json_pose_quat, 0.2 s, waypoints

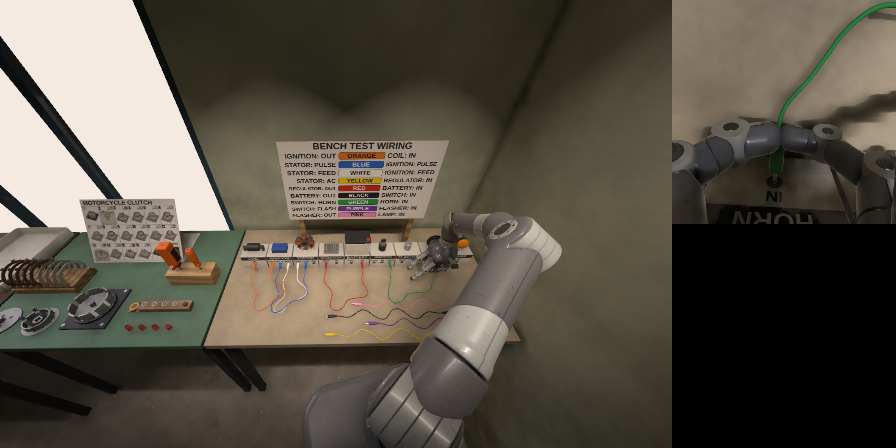R 541 -437 30, -5 3 -100, 16 99 2, 0, tips 0 -14 158, 30 106 171, 0 6 160, -30 100 173. Base. Camera 21 138 907, 71 -17 -68, -23 -97 0
{"arm": {"position": [0.541, -0.437, 0.030], "rotation": [0.025, -0.081, -0.996, -0.011], "gripper": 0.000, "thumb": [0.000, -0.014, 0.158], "index": [0.030, 0.106, 0.171], "middle": [0.000, 0.006, 0.160], "ring": [-0.030, 0.100, 0.173]}, "base": [0.000, 0.000, 0.000]}

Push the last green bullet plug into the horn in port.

{"arm": {"position": [0.549, -0.437, 0.037], "rotation": [-0.006, -0.063, -0.998, -0.010], "thumb": [0.000, 0.002, 0.148], "index": [0.030, 0.110, 0.169], "middle": [0.000, -0.018, 0.143], "ring": [-0.030, 0.098, 0.175]}}
